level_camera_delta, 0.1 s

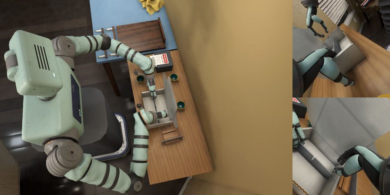R 78 1013 264, 5 99 9, 96 -7 27, 18, tips 13 24 104, 18 55 105, 3 54 105. L 31 1090 444, 3 100 -8, -34 8 94, 70, tips 13 2 105, 18 -81 106, 3 -81 105. Base. Camera 1127, 0 94 35, 100 0 0

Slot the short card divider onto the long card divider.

R504498486499482505499t500500500i500500500m500500500 L500500500500500500501t500500500i500500500m500500500 B500500500
